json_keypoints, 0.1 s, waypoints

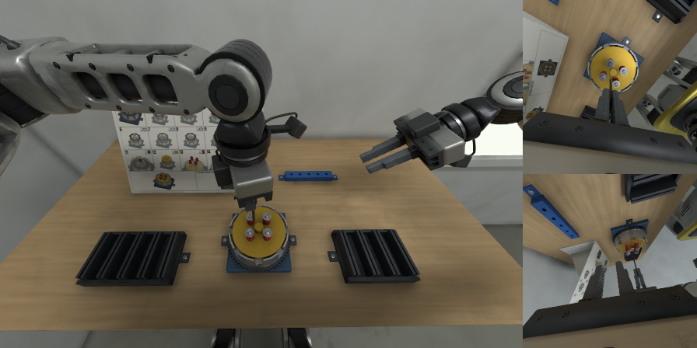R 390 -230 1051, 0 77 -64, -100 0 0, 22. L 302 23 1031, 0 0 -100, -96 -29 0, 4. Base. Head 0 47. Camera 120 0 1304, 68 0 -73, 0 -100 0
{"right": {"points": [390.3, -321.7, 1128.3, 411.6, -229.7, 1051.2, 369.3, -229.8, 1051.0]}, "left": {"points": [302.2, 23.3, 1151.5, 290.7, 19.7, 1031.4, 314.0, 26.7, 1031.5]}, "base": [0.0, 0.0, 0.000], "head": [0.002, 0.821]}

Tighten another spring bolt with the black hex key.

{"right": {"points": [390.0, -321.4, 1128.4, 411.6, -229.7, 1051.1, 369.3, -229.9, 1050.7]}, "left": {"points": [296.6, 22.3, 1151.5, 289.5, 15.2, 1031.5, 304.1, 29.2, 1031.5]}, "base": [0.1, -0.5, 0.000], "head": [0.007, 0.818]}
